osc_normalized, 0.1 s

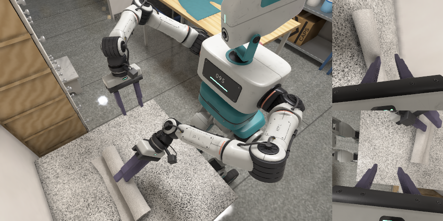R 488 -123 172, 0 21 -98, 100 -1 0, 65. L 647 70 81, 85 -1 -53, 53 -1 85, 45. Base. Camera 660 368 817, -34 -50 -80, -82 57 0

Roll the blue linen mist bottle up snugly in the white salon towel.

[0.000, 0.000, 0.000, 0.000, 0.000, 0.000, -0.01, 0.065, 0.004, -0.010, 0.000, 0.000, 0.000, 0.29, 0.000, 0.000, 0.000]
